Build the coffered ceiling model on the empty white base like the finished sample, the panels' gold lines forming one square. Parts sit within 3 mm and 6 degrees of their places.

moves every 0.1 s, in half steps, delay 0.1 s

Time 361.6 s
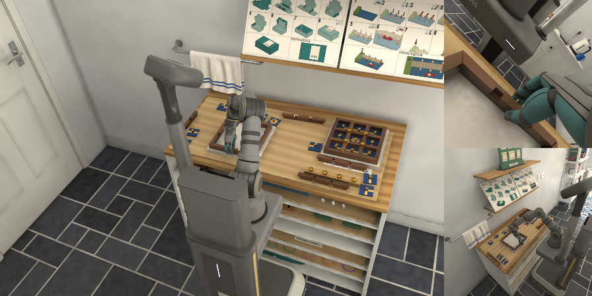C543 R474823590500600503456503410016t512523605i518551606m503552605e500736548

R502478500t500496500i500507500m500505500e492490492
R500458500t500498500
R490440510500504500500
R480436521500510500500
R468452532502522500500t501499500i500501500m500502500
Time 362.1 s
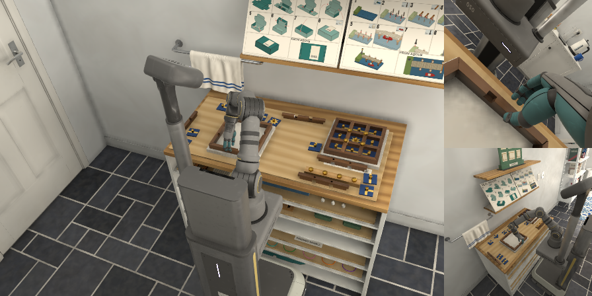C543 R474818590500600503455503411025t512520605i518558606m503558605e499734547

R460472540504536499500
R450490550506546499500
R444500558508550498500
R439504563508552500500
R437506564508552500500
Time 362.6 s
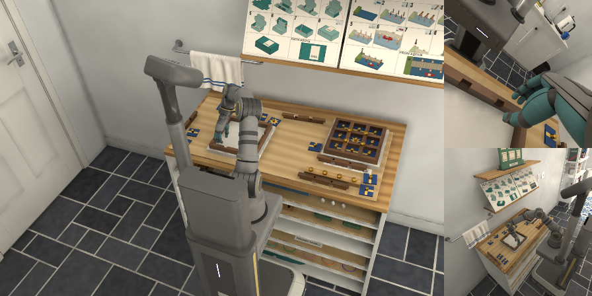C543 R464813599503600506434506425027t513519605i518559606m503559605e497735548

R437506566509552502500
R435506566509552502500
R435506566509552502500
R435506564509552502500
R435506564509552504500
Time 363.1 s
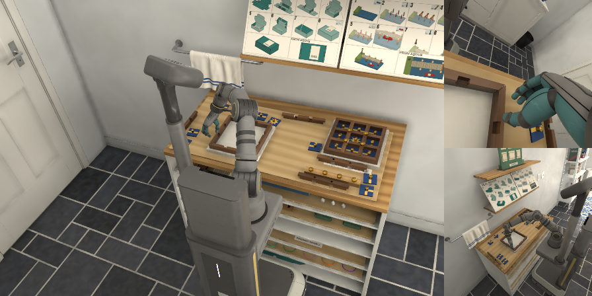C543 R452814612505599510412509453027t513519605i518559606m503559605e493739552

R435506564509552504500
R437506566509552504500
R437504566511552504500
R435504566511552504500
R435504566512552506500
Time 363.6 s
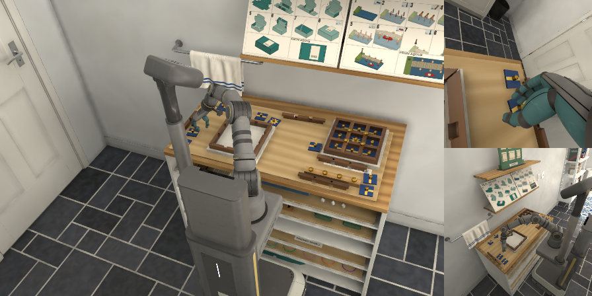C543 R439815625507599513401509486027t513519605i518559606m503559605e488743555

R435506564512552506500
R437506564512550506500
R437506564512550506500
R441504563512550508500
R450504550510550508500
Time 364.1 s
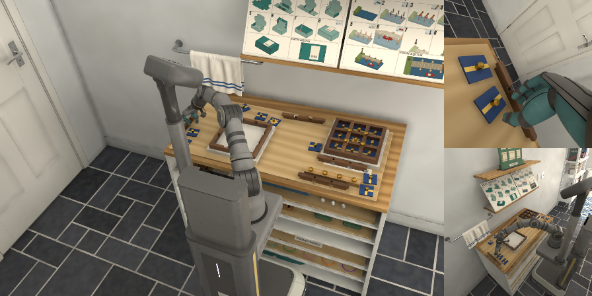C543 R428817637509598516402506518027t513519605i518559606m503559605e479748558

R460504540510546508500
R467512534507532505500
R470518531505518503500
R479518523
hold
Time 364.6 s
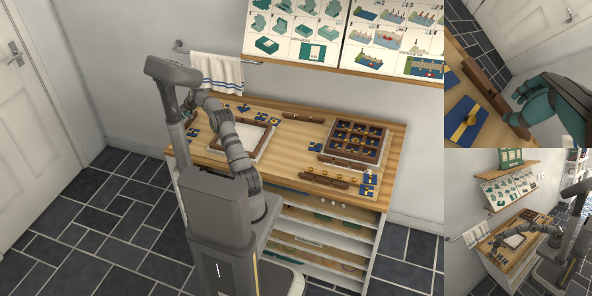C543 R418819646510598519410501544027t513519605i518559606m503559605e470754558

R495504505
hold
hold
hold
R502514498502500500500
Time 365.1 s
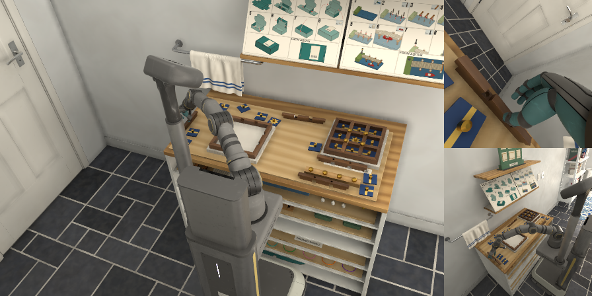C543 R417820648510598519410500545027t513519605i518559606m503559605e469758560

R502528498t500505500i500496500m501497500
R502540498t500507500i500494500m501495500
R502542500t500507500i500493500m500495500
R502530500t500507500i500493500m500495500
R500518500t500506500i500493500m500495500
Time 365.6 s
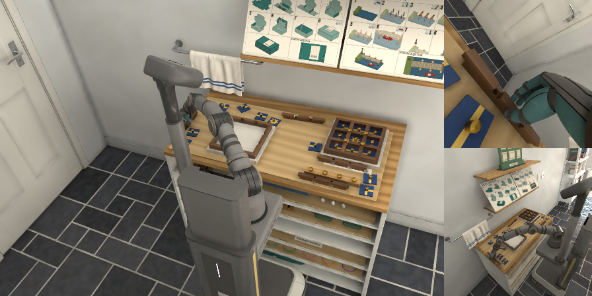C543 R417826648510597520410500545016t513526605i518553606m504555605e469759560

Rt500501499i500498499m500495500
Rm500495500
Rt500507498i499495498m500500499
hold
hold
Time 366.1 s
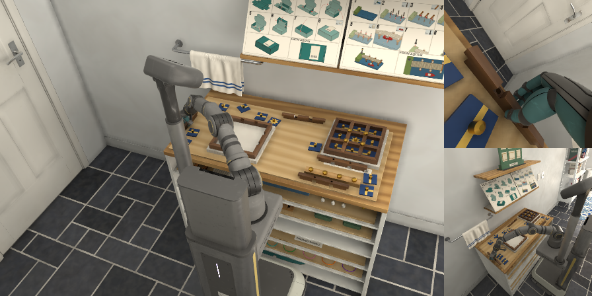C543 R417828648510597520410500545013t513525605i518550605m503551606e469760560

R503478497m500499500
R507454496
R524428486
R540416477500504502500
R547430471498518502500
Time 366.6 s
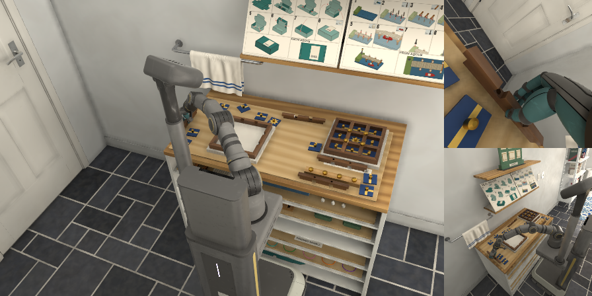C543 R419821647510597520410500545013t512526605i517551606m503552606e470757559

R545452473496534501500
R547474471492546502500
R552484468492550502500
R563488463492552502500e486440446
R572490457492552500500
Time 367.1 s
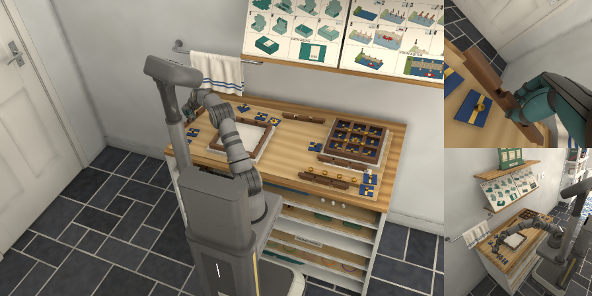C543 R428813641513598514424501564013t512526605i517551606m503552606e472742552

R576490454492554500500
R578490453492554500500
R579490453492554500500
R579492453489552498500
R579492453489552498500
